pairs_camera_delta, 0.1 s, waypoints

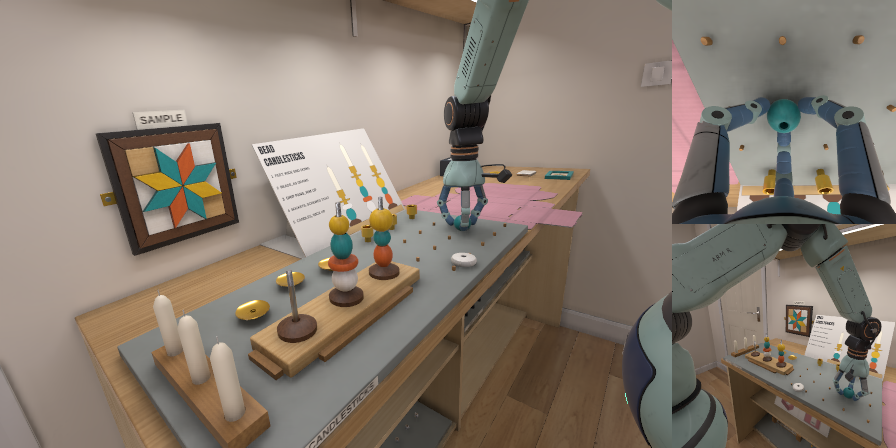R 306 -7 799, 9 95 30, -96 17 -24, 38, tips 0 -27 147, 24 13 146, -23 13 147. Base. Camera 1109, -9 -95 -31

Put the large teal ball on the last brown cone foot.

position x=+0 y=+0 z=+0 rotation rx=-0.2 ry=+0.5 rz=-0.1 grip=-3 thumb thumb_x=+0 thumb_y=+1 thumb_z=+0 index index_x=-4 index_y=-2 index_z=-1 middle middle_x=+1 middle_y=-1 middle_z=+0 | base forward=+0 left=+1 turn_left=+0.0
